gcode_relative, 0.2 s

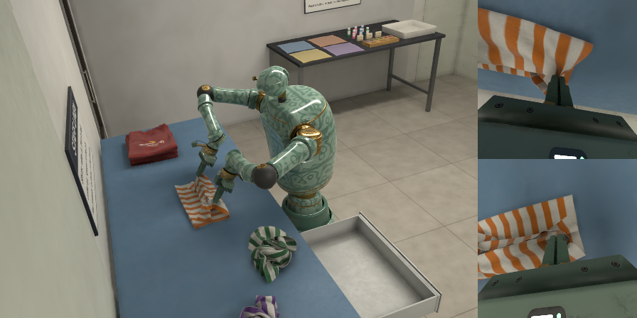R 517 -110 885, 55 0 -84, 2 -100 1, 2. L 499 135 883, 54 2 -84, -2 100 1, 2. Base. Camera 783 1626 1986, -23 -83 -51, -94 32 -9

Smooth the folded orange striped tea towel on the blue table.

T1 G91 G1 X10.3 Y0.1 Z-17.0 A0.0 B-1.5 C-0.1 S5.2
T2 G91 G1 X9.8 Y0.2 Z-16.4 A-0.1 B-1.4 C0.5 S0.0
